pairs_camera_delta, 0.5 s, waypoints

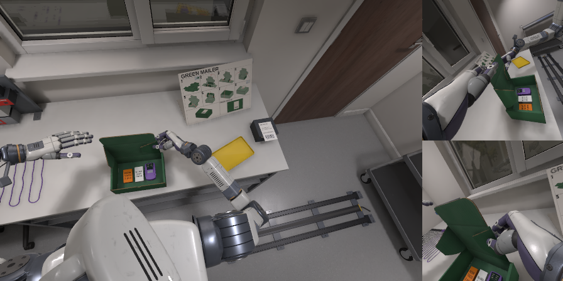R -250 16 919, -92 30 24, -24 -94 22, 0, tips 14 38 123, 20 53 125, 4 51 124, -13 49 121, -28 50 109. L -503 60 759, 30 35 89, -76 65 0, 30, tips 67 -96 79, 26 -138 102, 4 -144 111, -17 -136 106, -38 -114 94. Base. Camera 1793, 12 -43 -89

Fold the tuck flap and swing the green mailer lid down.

R: position x=+0 y=+2 z=+6 rotation rx=-0.1 ry=+0.2 rz=-0.2 grip=+1 thumb thumb_x=-4 thumb_y=+34 thumb_z=-18 index index_x=-1 index_y=-22 index_z=-11 middle middle_x=+1 middle_y=-12 middle_z=-7 ring ring_x=+1 ring_y=-2 ring_z=-1 little little_x=+0 little_y=+0 little_z=+0 | L: position x=+34 y=-6 z=+9 grip=-1 thumb thumb_x=-11 thumb_y=-8 thumb_z=-4 index index_x=+1 index_y=-6 index_z=-6 middle middle_x=+1 middle_y=-8 middle_z=-8 ring ring_x=-1 ring_y=-8 ring_z=-8 little little_x=-2 little_y=-9 little_z=-9 | base forward=+0 left=+1 turn_left=+0.0
